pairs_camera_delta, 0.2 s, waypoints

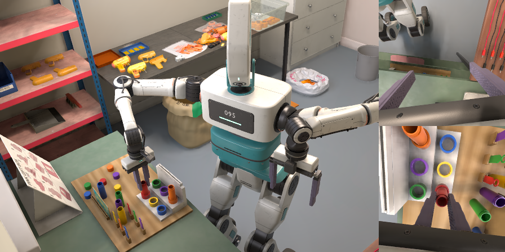R -192 249 1660, 9 80 59, -80 41 -44, 27. L 338 219 1295, 9 80 60, 79 31 -53, 128. Base. Camera 1259, -9 -80 -60

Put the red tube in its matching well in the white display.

R: position x=+0 y=+0 z=+0 rotation rx=+0.1 ry=+0.1 rz=-0.1 grip=+17 | base forward=+0 left=+0 turn_left=+0.0
